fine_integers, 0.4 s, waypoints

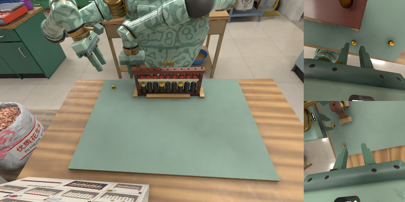R 373 -265 207, 0 25 -97, 100 0 -1, 36. L 272 -162 71, 8 0 -100, 0 -100 0, 27. Base. Camera 902 6 563, -68 -11 -73, -8 99 -8
37269,-26466,20663,-20875,-20763,-2631,3627,27157,-16216,7104,31359,-27,1317,2728,0,0,0

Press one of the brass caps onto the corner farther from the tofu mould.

37255,-26451,20655,-20875,-20760,-2623,3627,27312,-16146,4745,31359,-40,1312,2728,14,-13,-1
